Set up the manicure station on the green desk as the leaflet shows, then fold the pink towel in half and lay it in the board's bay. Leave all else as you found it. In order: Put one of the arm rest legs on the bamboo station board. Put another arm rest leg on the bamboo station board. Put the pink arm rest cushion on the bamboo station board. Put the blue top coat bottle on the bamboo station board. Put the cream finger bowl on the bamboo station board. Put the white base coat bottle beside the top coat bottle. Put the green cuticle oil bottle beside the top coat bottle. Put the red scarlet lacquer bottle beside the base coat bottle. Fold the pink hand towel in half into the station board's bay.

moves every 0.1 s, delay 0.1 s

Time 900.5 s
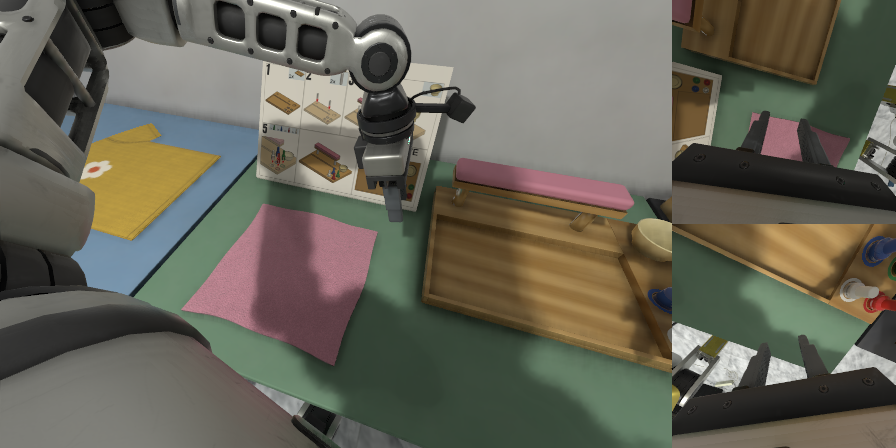C547 R598572267499600500595501532040e621531199 L522572327525597494473501404040e437504331 E531548

R501500498 L501499499 B507500510
R501500498501501500500
L500500499
hold
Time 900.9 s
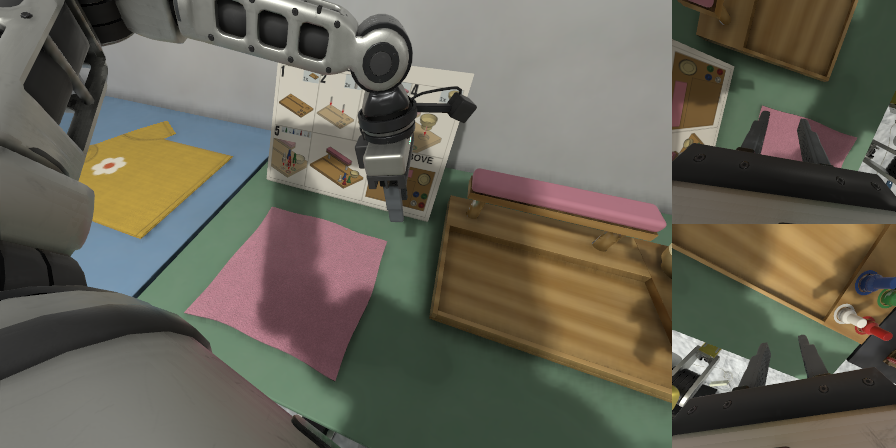C547 R598572266499600500595501531040e621531199 L522571327525597494473501404040e438503331 E531548

hold
hold
hold
R486502507500496500500 L486503501500501501500
R471505514500492500496 L471507503501501503496
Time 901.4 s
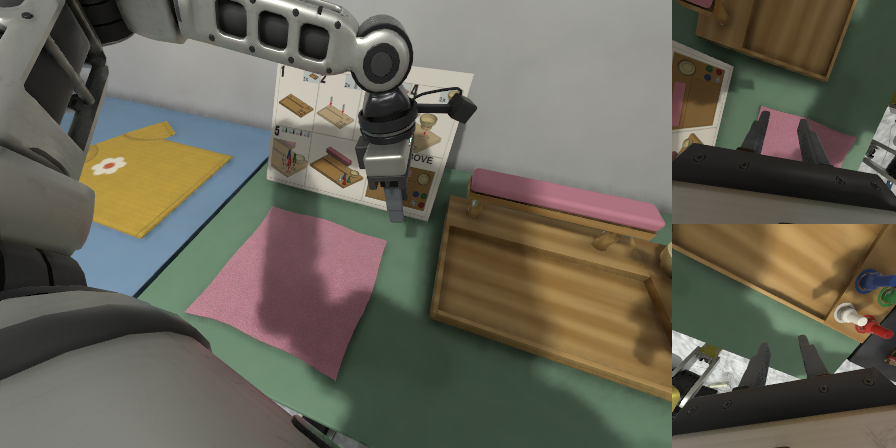C547 R598572266499600501595501531040e621531199 L523571327525597494473501404040e438503331 E531548

R459508519500489500500 L458511505501502504500
R454509522500488500500 L451513505501502505500
R451510524500487500500 L448514505501502505500e460509486
R450510524500487500500 L447515505502503506500
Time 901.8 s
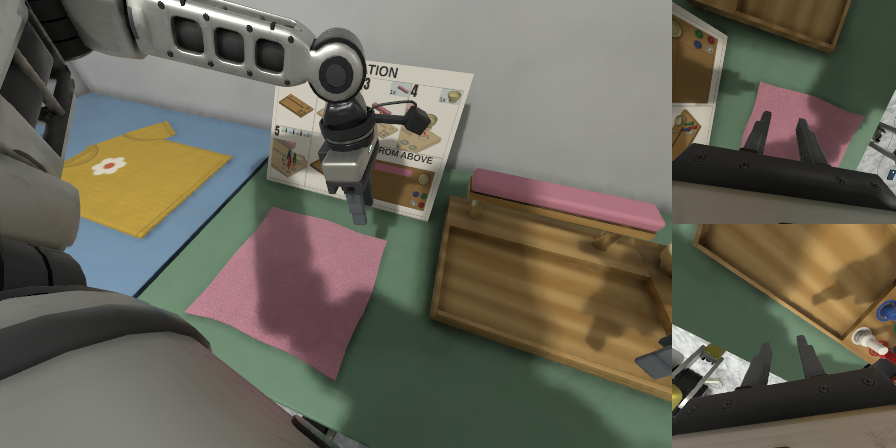C547 R582575274499600500589501545036e620534214 L506576328520598495470501405036e424507328 E531548

R450511523500487500500 L448516504502503506500
R451511524500487500500 L449518504501502506500
R451512524501487500500 L449519505501502506500
R451512524501487500500 L449519505502502505500
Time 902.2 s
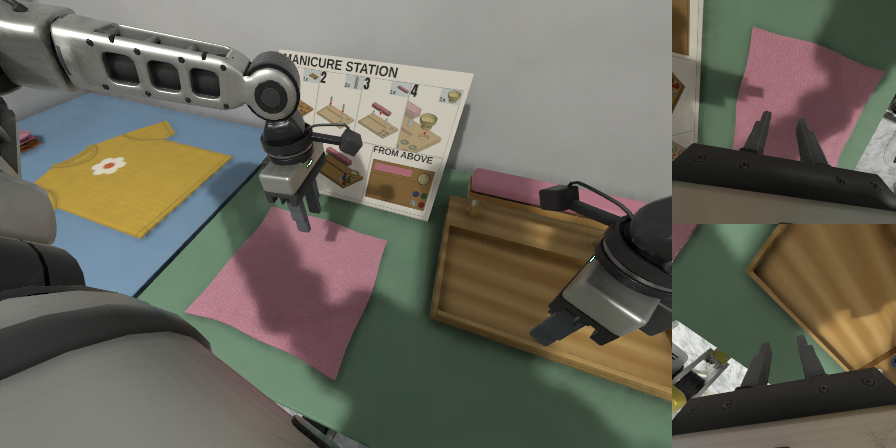C547 R560579284500600500579501562036e612538236 L483583330512599496466501406036e407514320 E531548

R451513523500487500500 L451521504502503505500
R451514523500486500500 L452524505502503505500
R452515523501487500500 L456529505502502505500
R452516523501487501500 L462532504501501505500
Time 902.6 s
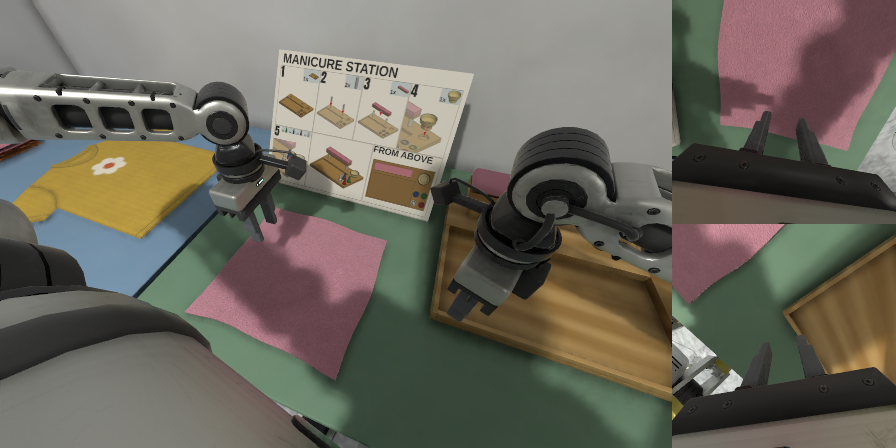C547 R539585294500600499565500576036e598542255 L462592332505600499462501407036e393524308 E531548

R452517523500487501500 L476531502501501503500
R453520523500487500500 L490526501
R456524521501488500500 L497515500
R461528519501490500500
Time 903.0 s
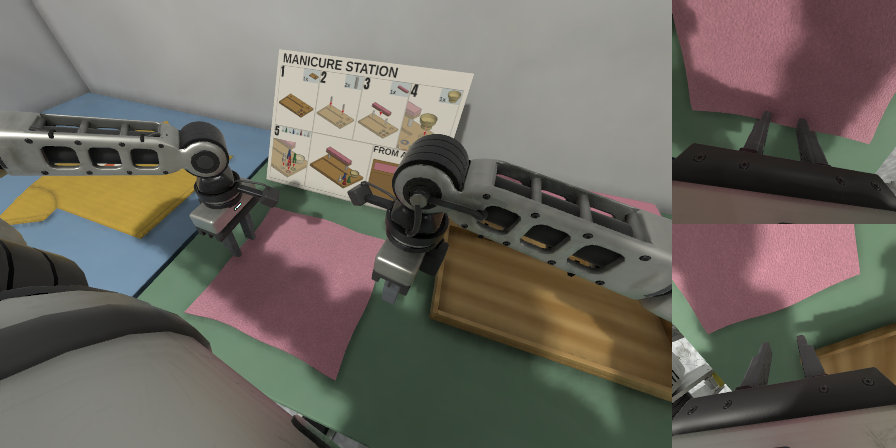C547 R518593304500600499549501587036e580544268 L451605333501600500461500408036e389528302 E531548

R475529513501493501500 L501500500
R489527506
R498516502
R500505500500500500500
